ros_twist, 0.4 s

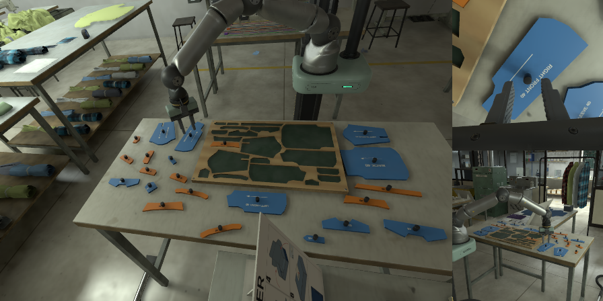R 445 -525 48, 0 0 -100, 59 -81 0, 33. Base. Camera 1103 -180 616, -68 -21 -71, -18 98 -12

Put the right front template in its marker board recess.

twist: {linear: {x: 0.000, y: -0.002, z: -0.054}, angular: {x: 0.00, y: 0.00, z: 0.00}}
gripper: {position: 0.033}
cmd_vel: {linear: {x: 0.000, y: 0.000}, angular: {z: 0.000}}
